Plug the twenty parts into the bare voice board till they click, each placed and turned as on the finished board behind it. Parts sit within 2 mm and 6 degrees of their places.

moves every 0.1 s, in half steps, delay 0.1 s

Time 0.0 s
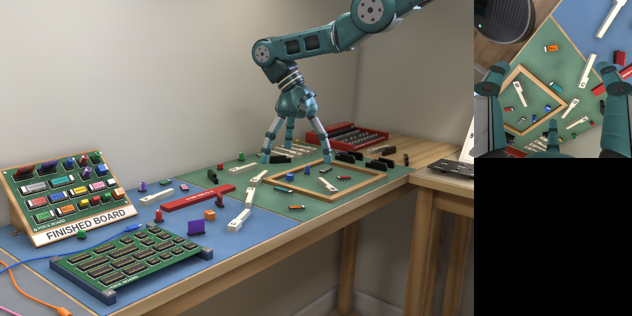C517 R539590559500600500411500545148t500416653i573542653m427542653e575507534

hold
R504502505500494500500t500505500i496498500m504498500
R511506514500486500500
R524514526498474501500t500504500i496498500m504498500
R535518536498460501500t500503500i496498500m504498500
R548522548499444503500t500503500i496498500m504498500
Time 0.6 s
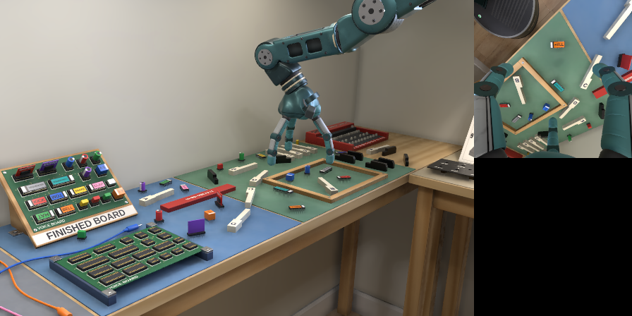C517 R543592564500600499404500529139t500422653i567539653m433539653e577509535

R559524558497432504500t500503500i497498500m503498500
R573522563498424501500t500503500i497498500m503498500
R583518562498420501500t500503500i497498500m503498500
R588512557500418500500t500503500i497498500m503498500
R593504555503418501500t500503500i497498500m503498500
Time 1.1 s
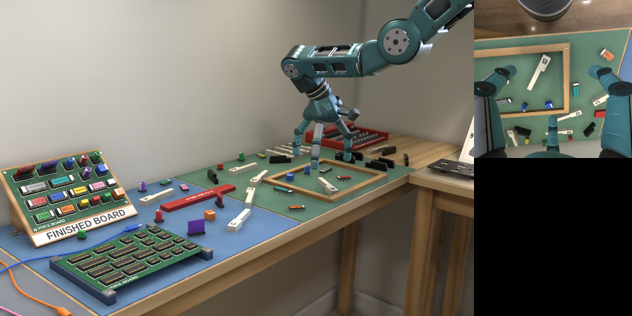C517 R562597579499600496407498463128t500427653i562536653m438536653e595526532

R593500550503420501500t500503500i497498500m503498500
R593498546503420501500t500503500i497498500m503498500
R584498541504426500500t500503500i497498500m503498500
R573498536504438500500t500503500i497498500m503498500
R555500527504452500500t500503500i497498500m503498500
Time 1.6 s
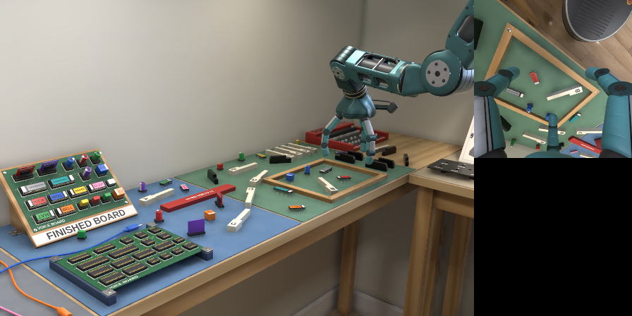C517 R583597590500600498445498416118t500432653i558533653m442533653e612536525

R538500519504466500500t500503500i497498500m503498500
R523500511503478501500t500503500i496498500m504498500
R512500506t500503500i496498500
Rt500503500i496498500m504498500
Rt500503500i496498500m504498500
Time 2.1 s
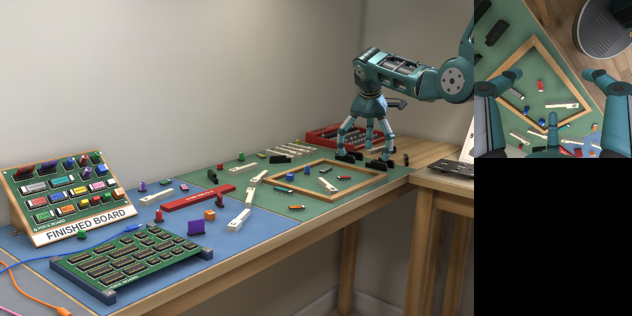C517 R590597594500600500465500406107t500437653i552530653m447530653e619539522

Rt500503500i496498500m504498500
Rt500504500i496498500m504498500
Rt500504500i496498500m504498500
Rt500504500i496498500m504498500
Rt500503500i496498500m504498500 B504500503
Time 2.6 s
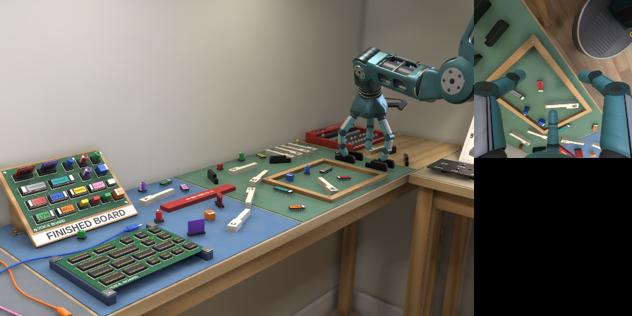C517 R590597594500600500465500406094t500442653i547527653m453527653e619539521

Rt500503500i496498500m504498500 B514500513
Rt500503500i496498500m504498500 B529501528
R492504502t500504500i496498500m504498500 B544502542
Rt500504500i496497500m504498500 B555502551
Rt500505500i496497500m504497500 B561503555
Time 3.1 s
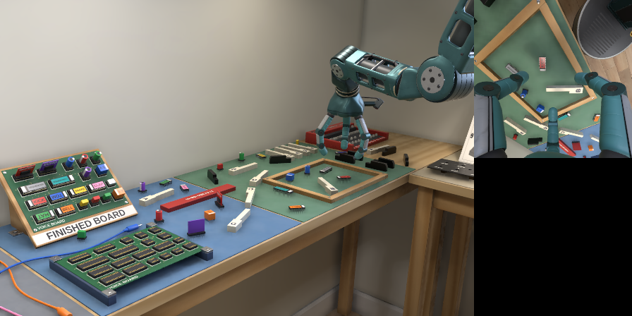C517 R565597593499600500475500403082t500448653i541524653m459524653e601539524

R494500500t500505500i496497500m504497500 B561503557
R499498498500498500500t500505500i495497500m505497500 B557503553
Rt500505500i495497500m505497500 B548502544
Rt500505500i495497500m505497500 B536501534
Rt500505500i495497500m505497500 B521501520
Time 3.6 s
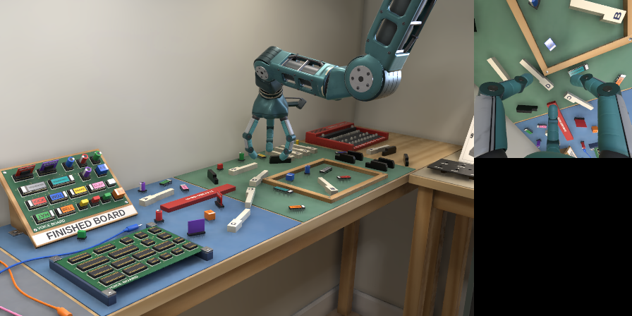C517 R521597586500600500493500400066t500456653i534520653m465520653e570539525

R508496501t500506500i495497500m505497500 B509500504
Rt500506500i495497500m505497500 B508500487
Rt500506500i495497500m505497500 B515500470
R502500502500502500500t500506500i495497500m505497500 B525499454
Rt500506500i495497500m505497500 B532499441
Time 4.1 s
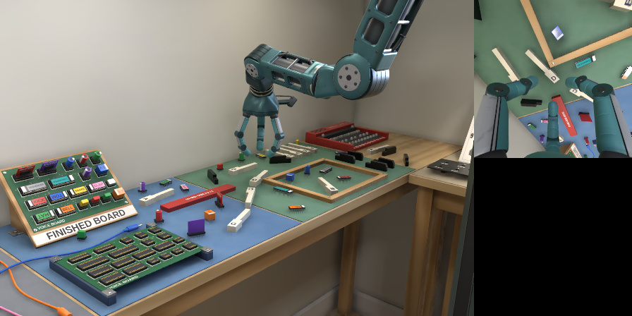C517 R521596592499600500487500401049t500465653i527515653m473516653e564539529

R491506504t500506500i495497500m505497500 B538498432
Rt500506500i495497500m505497500 B542498426
R503500503t500506500i495497500m505497500 B543497423
Rt500506500i495497500m505497500 B541497426
Rt500506500i495497500m505497500 B538498432
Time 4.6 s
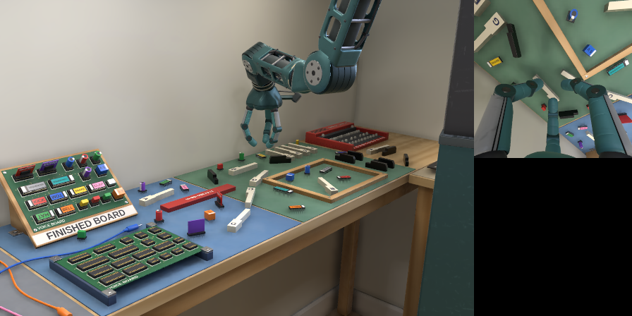C517 R527597619500600500462500408031t500475653i519511653m480511653e553539546

Rt500506500i495497500m505497500 B533498443
Rt500506500i495497500m505497500 B526499454
Rt500506500i495497500m505497500 B517499469
R501498497t500506500i495497500m505497500 B507500487
Rt500506499i495497499m506497499
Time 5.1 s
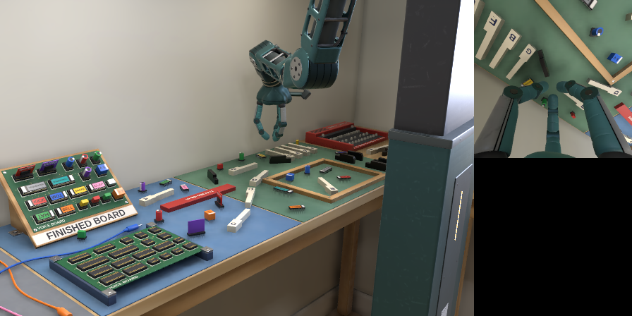C517 R532597633500600499449500414013t500484653i512507653m487507653e548539556

Rt500506499i494497499m506497499
Rt500505500i495497500m505497500
Rt500504500i496497500m504497500
Rt500504500i496498500m504498500
Rt500505500
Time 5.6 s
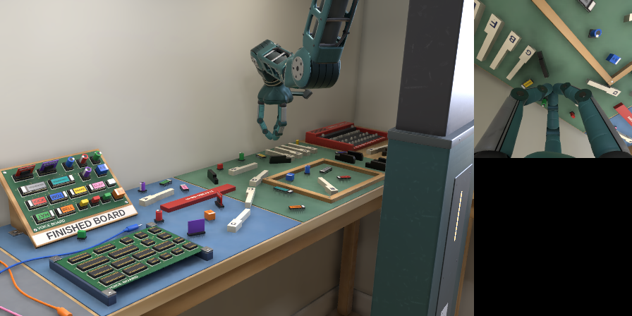C517 R532597632500600500449500414000t500491653i507504654m493504654e548539556

Rt500504498i493496496m507496496
Rt500505498i492496496m508496496
hold
Rt500505498
R498500504
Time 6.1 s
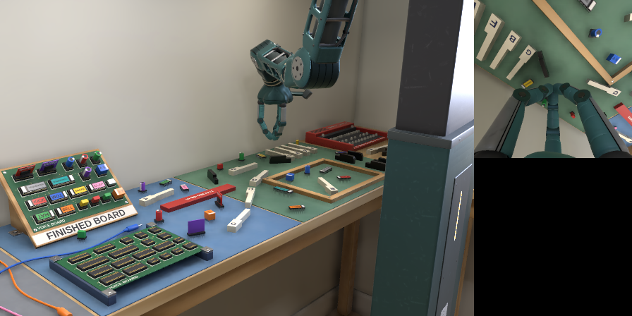C517 R532597632500600500449500414000t500492653i507504654m493504654e548539556

R497498507
R492498520499498506500
R483500542499496513500i493496496
R477508564501496519500
R471522576500494524500
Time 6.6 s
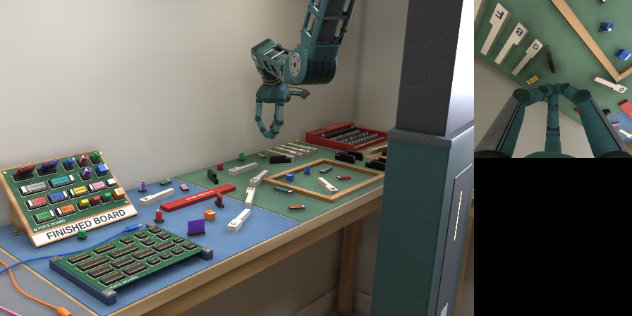C517 R529597640492600500451496413000t500492653i506504654m493504654e547536563

R472530570499494523500
R481532548500496517500
R490530524503498510500i494496496m506496496
R497530507
R498522501501500502500
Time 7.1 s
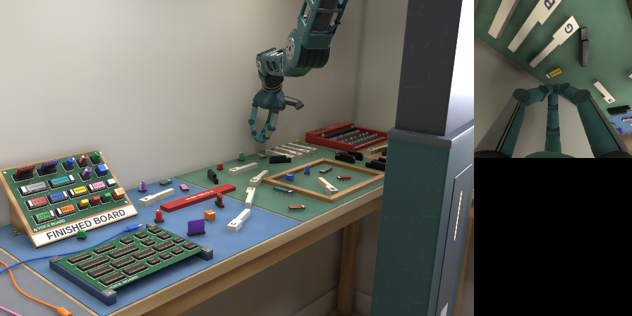C517 R524605651479598499455489411000t500492653i507504654m493504654e546530575

R500512500
hold
hold
R502502499t500504497
hold
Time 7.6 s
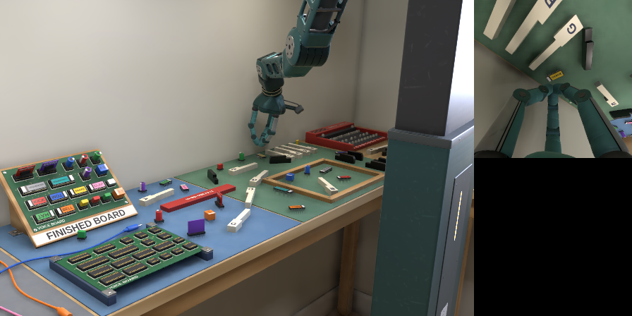C517 R524607651479598499455489411000t500492653i507504653m493504653e546529575

Rt500504498
hold
Ri494497496
R499510498
R499524496m505497497
R498530494
